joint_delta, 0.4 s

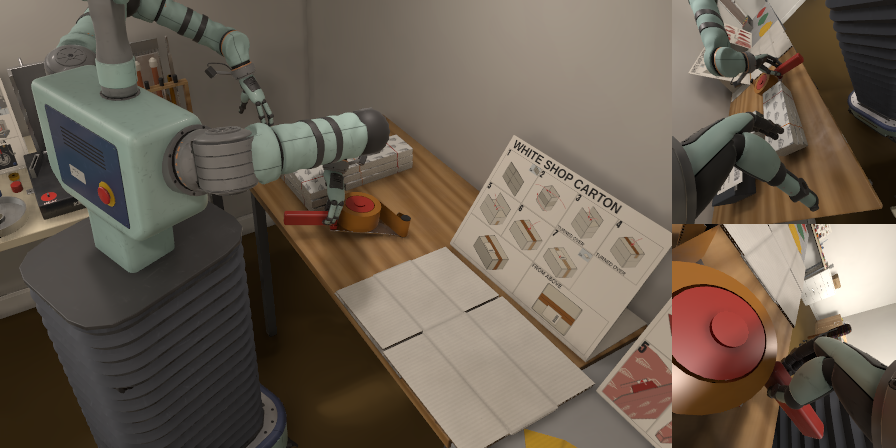R joints 83 34 -102 76 -105 114 -39, 404 -154 53, -24 22 -95, -66 -75 0, 15, tips 12 25 104, 18 53 105, 4 53 105. L joints 99 61 -112 90 -55 50 97, 499 196 157, 1 14 -99, -1 99 14, 81, tips 13 10 103, 18 -89 104, 3 -90 105. Torso joints 276. Base. Camera -470 -933 997, 58 50 -64, 65 -76 0

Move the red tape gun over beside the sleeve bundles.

R507482464535440465521485t501537479i499475488m500487494 Lt500500500i500499500m500501500 B500500500
